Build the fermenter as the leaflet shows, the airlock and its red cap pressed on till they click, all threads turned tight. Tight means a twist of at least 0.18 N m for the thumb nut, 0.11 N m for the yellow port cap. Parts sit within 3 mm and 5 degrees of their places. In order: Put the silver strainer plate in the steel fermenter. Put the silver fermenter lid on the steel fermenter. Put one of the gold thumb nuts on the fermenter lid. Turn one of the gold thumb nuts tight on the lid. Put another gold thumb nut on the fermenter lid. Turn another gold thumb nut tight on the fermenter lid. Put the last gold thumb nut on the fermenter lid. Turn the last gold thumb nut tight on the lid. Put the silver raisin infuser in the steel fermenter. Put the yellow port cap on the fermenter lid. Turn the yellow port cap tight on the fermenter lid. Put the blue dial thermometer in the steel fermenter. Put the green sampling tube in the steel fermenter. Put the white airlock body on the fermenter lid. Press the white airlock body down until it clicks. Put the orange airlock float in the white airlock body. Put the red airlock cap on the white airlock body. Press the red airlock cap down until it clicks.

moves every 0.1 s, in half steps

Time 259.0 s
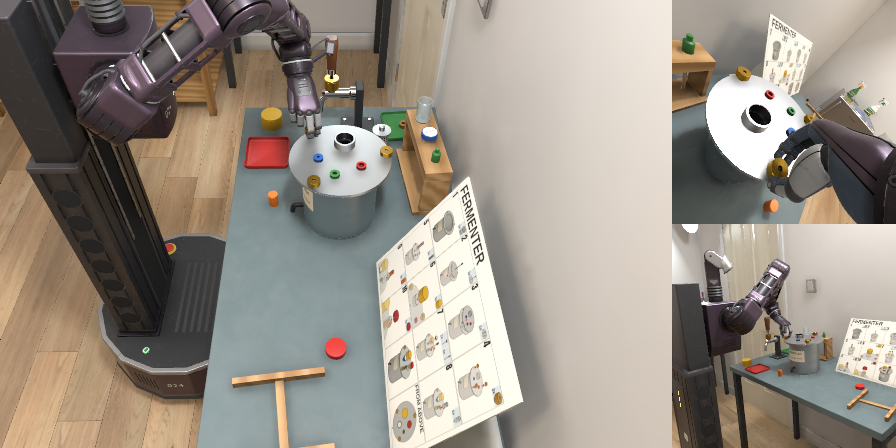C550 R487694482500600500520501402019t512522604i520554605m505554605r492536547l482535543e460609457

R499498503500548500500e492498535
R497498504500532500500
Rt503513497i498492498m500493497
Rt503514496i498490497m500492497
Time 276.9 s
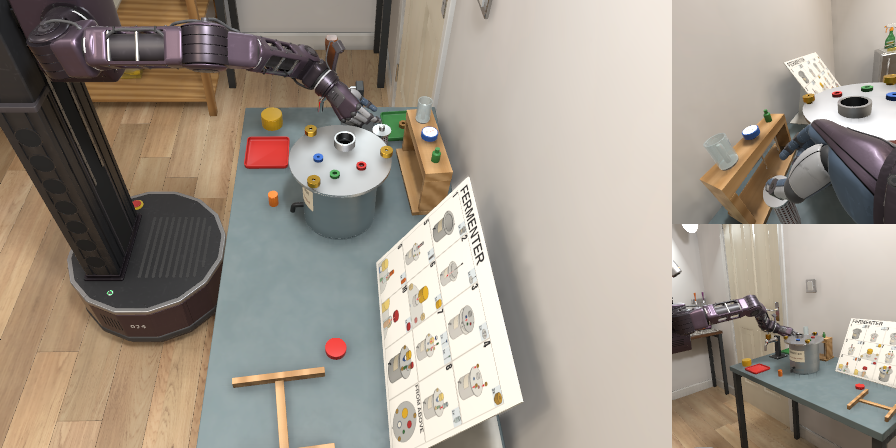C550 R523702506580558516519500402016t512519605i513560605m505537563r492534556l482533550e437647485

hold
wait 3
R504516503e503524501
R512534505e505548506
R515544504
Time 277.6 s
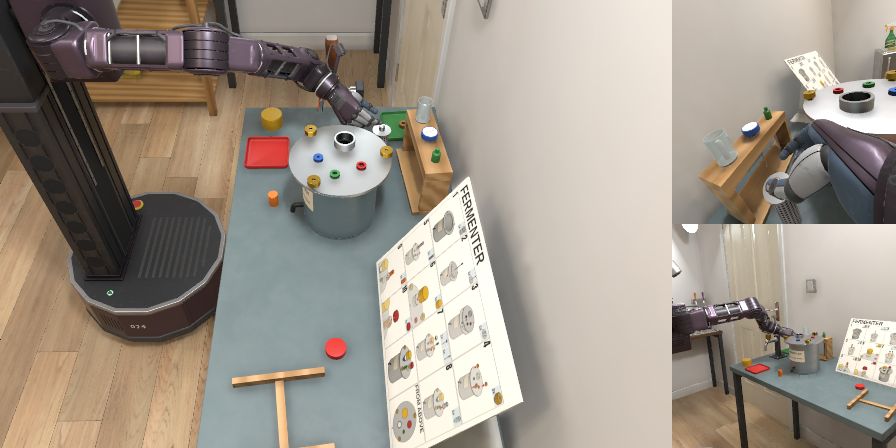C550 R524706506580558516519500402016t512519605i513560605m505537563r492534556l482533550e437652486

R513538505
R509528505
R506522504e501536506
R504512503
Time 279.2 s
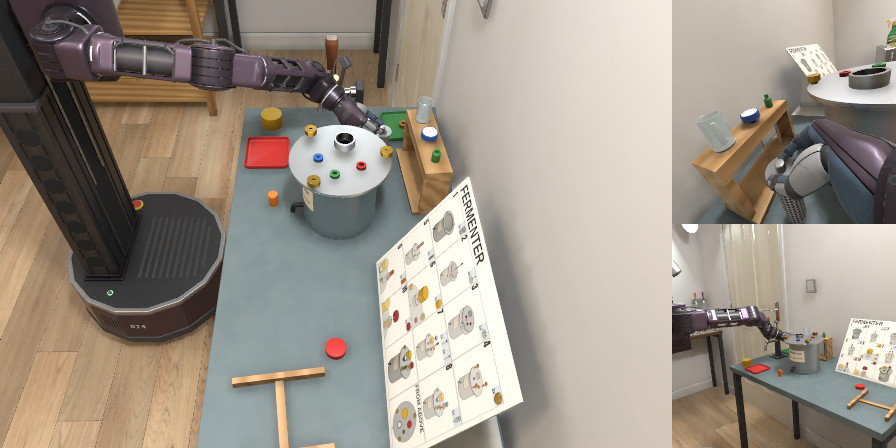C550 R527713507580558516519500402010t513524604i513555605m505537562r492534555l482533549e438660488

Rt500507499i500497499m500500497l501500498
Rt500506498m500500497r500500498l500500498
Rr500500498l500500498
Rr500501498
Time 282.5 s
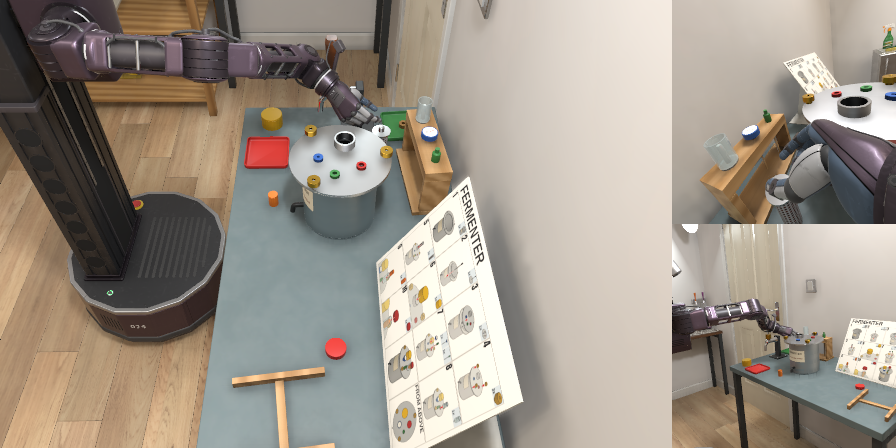C550 R523702506580558515519500402016t512519605i513560605m506536563r492534555l482533549e437652483

R509534500
R512544501
R512538503
R508530503
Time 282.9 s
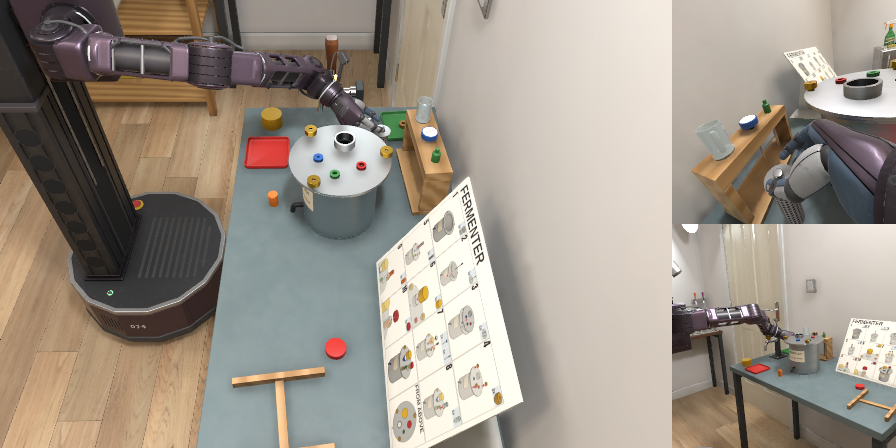C550 R526710506580558515519500402016t512519605i513560605m506536563r492534555l482533550e438658486

R505522502
hold
R501504502
hold
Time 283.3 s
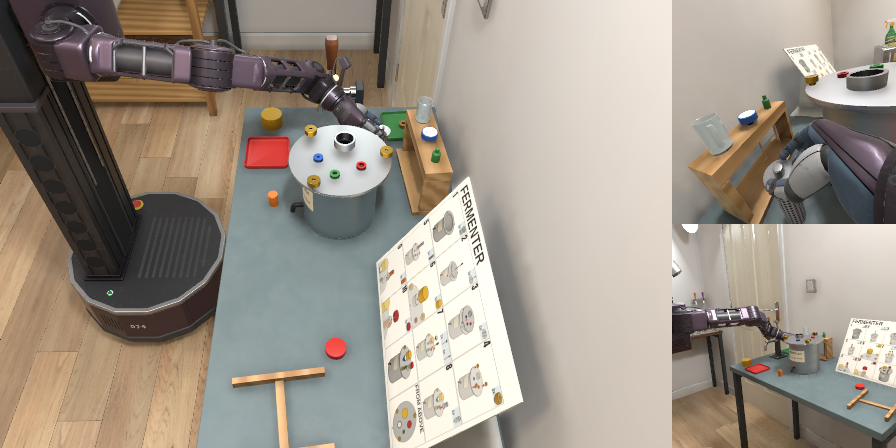C550 R526713506580558515519500402016t513519605i513560605m506536563r492534555l482533549e438660488

hold
hold
Rt500505500i500496500
R496498502499500498500
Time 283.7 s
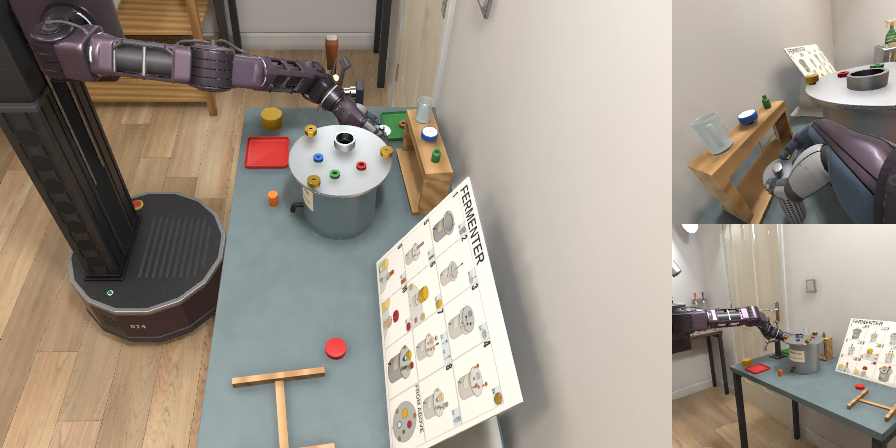C550 R526713506580558515519500402014t513521605i513559605m506536563r492534555l482533549e438660488

Rt500505500i499500500
Rt500505500i500502500
R499498503
Rt499505500
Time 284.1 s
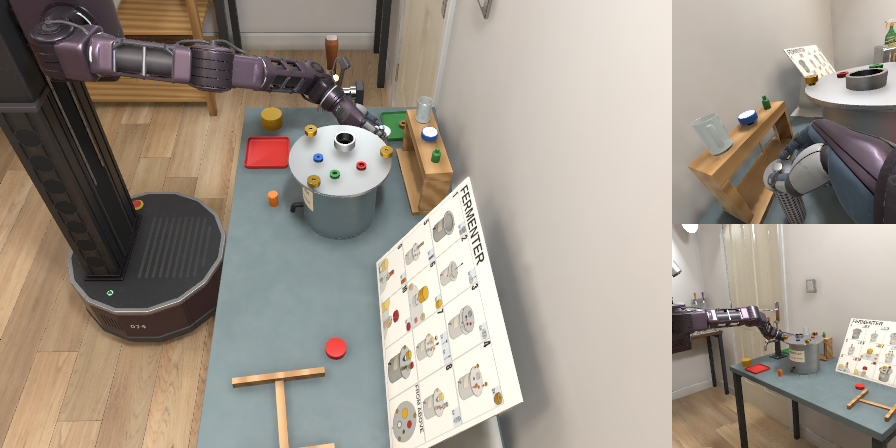C550 R526713506581557515519500402009t513526605i513560605m506536563r492534555l482533550e438660488

Rt500505500
Rt500505500
R498498501t500505500
Rt499505500
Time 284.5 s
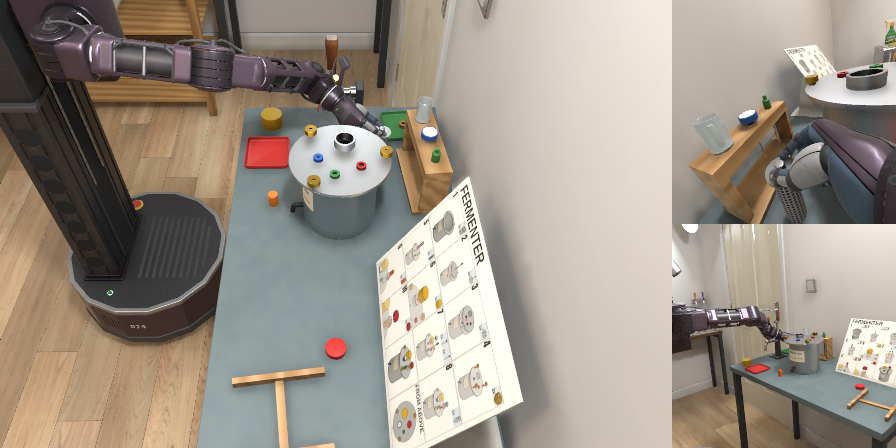C550 R526713506581557515519500402004t514532605i513560605m506536563r492534555l482533549e438660488

Rt499505500
Rt499502499i500497500
Rt500507497i501492498m500500498r500500499l500500499
Rt500508497i501490498m500500497r500500497l501500498
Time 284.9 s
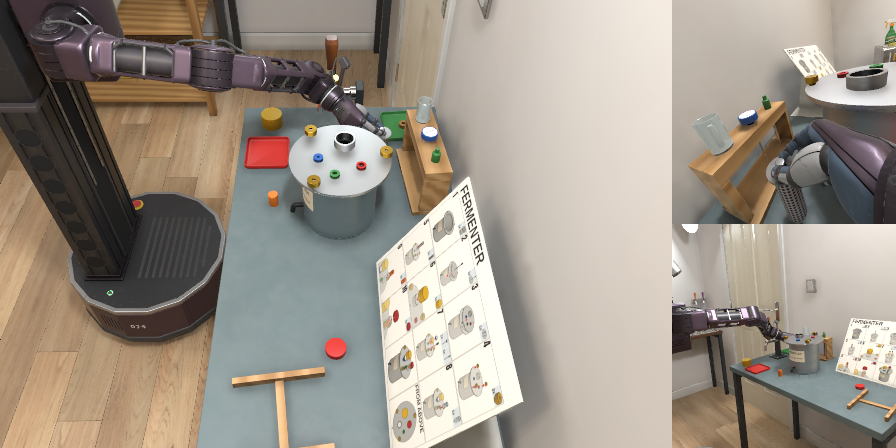C550 R526713506581557515519500402000t513535604i513557605m506536562r492534555l482533549e438660488

Rt500505498i500495499
Rt500504499m500500497l501500498
Rr500500498
Rm500500498
hold
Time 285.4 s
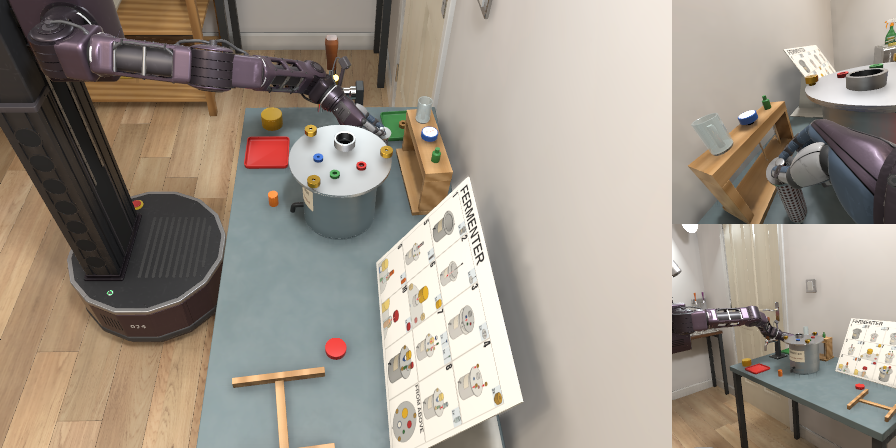C550 R526713506581557515519500402000t513535604i513557605m506537558r492534552l483533547e438660488

hold
hold
Rt500505498m500500499r499501499l500501499
hold
Ri501495499
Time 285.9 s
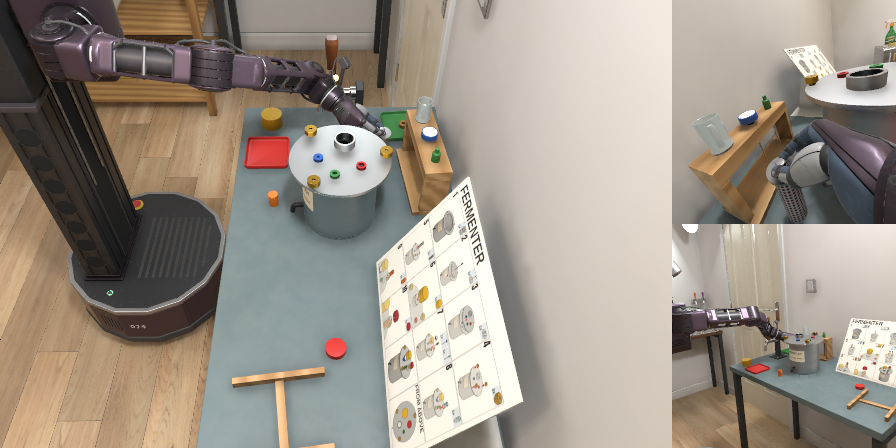C550 R526713506581557515519500402000t513535604i513557605m506537557r491535551l482534546e438660488

hold
Rt500505498r500500499
Rm500501499l500500499
Rt500506498i500494499
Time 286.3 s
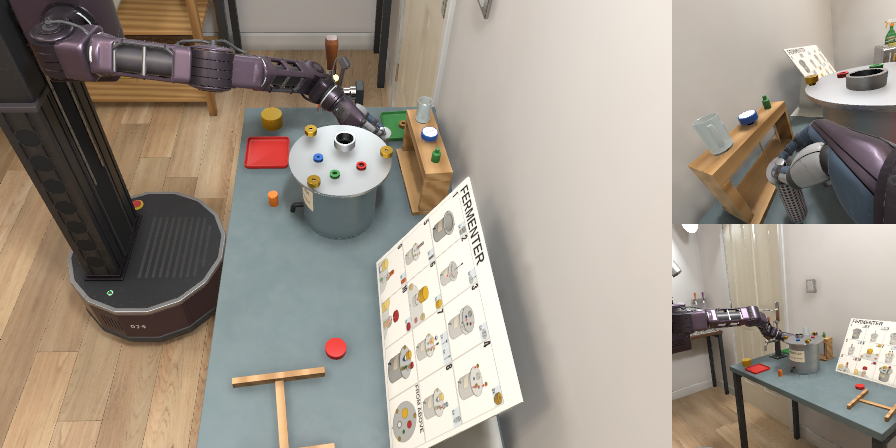C550 R526713506581557515519500402000t513535604i513557605m506537556r491535550l482534545e438660488

hold
R498486501
R498464501m500500499r500501499
R498436501t501506498
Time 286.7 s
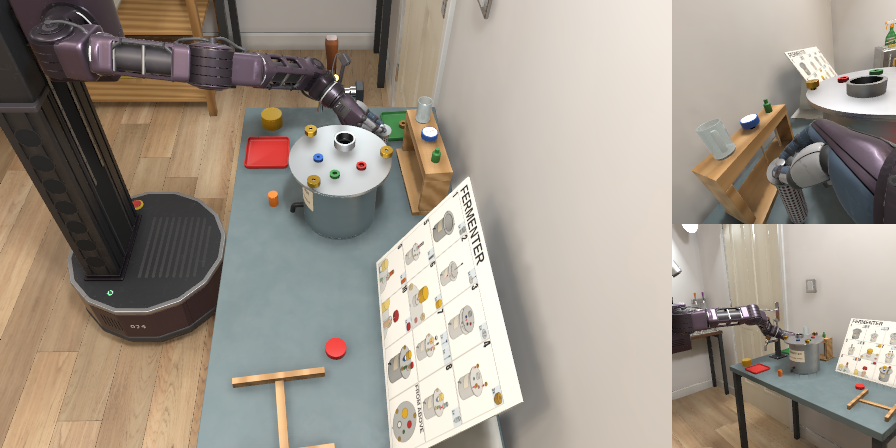C550 R526709506581557515519500402000t512535604i512557605m506537555r491535549l482534545e438659487

R496412502
R496396500t502507498i502493499l500500499
R494384496t502508497i502492498m500500499r500500499l500501499
R493380495
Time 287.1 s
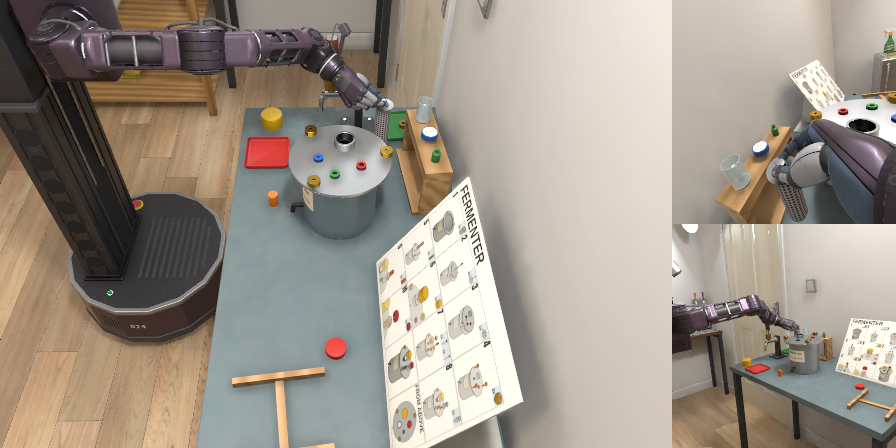C550 R526688505581557515519500402000t513535604i513557605m506537555r492536549l482535544e436647483

R491378491i501491498m500500498r500501498l500501499
R487384486500498500500t501508497
R484384481
R480396477500490500500
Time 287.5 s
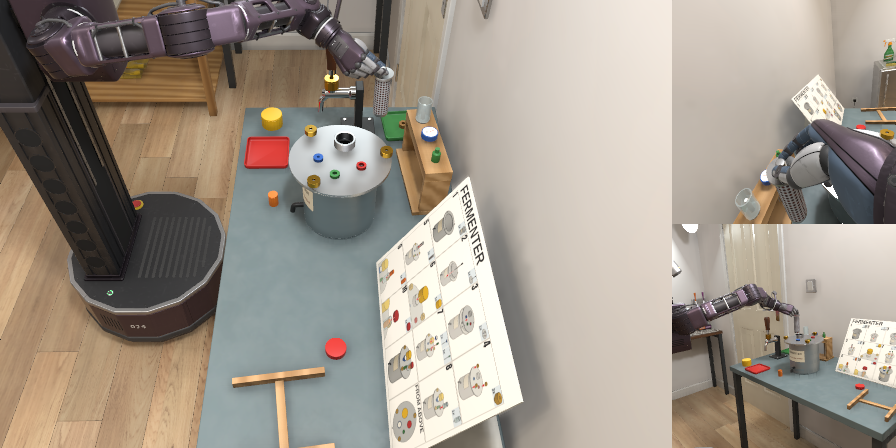C550 R524669502580557516519500402000t513535604i513557605m506537553r492536547l481535543e433634477

R479412475500476500500e462450441
R478430468500464500500e454460424
R474440466500458500500
R472448460500458500500
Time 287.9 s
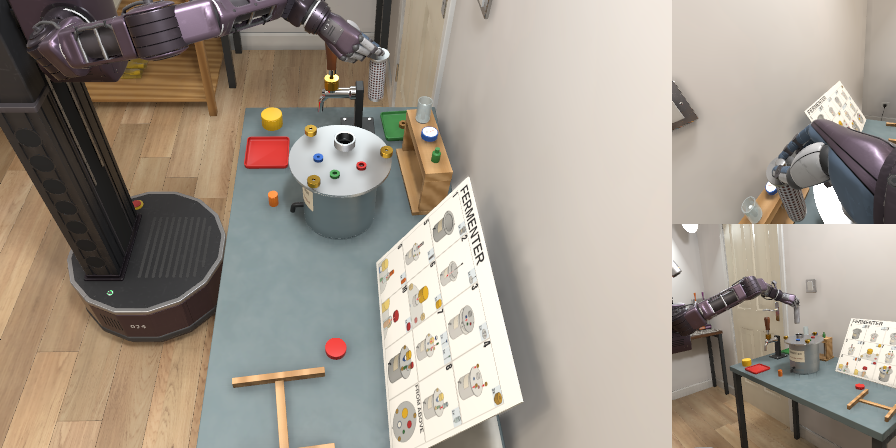C550 R520654497575557532539500408000t513535604i513557605m506537553r492536547l481535543e424626464

R467456456500458500500
R462468450500460500500
R460478446500458500500
R461488448500460500500
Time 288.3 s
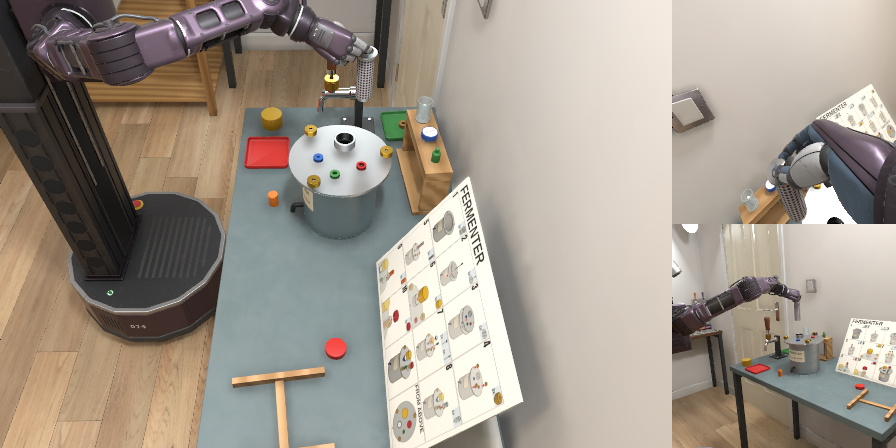C550 R513647488563558552563500422000t513535604i513557605m506537553r492536547l481535543e413627447

R466496452500464500500
R468508458500474500500t503508498
R468522462500482500500
R471540467500490500500
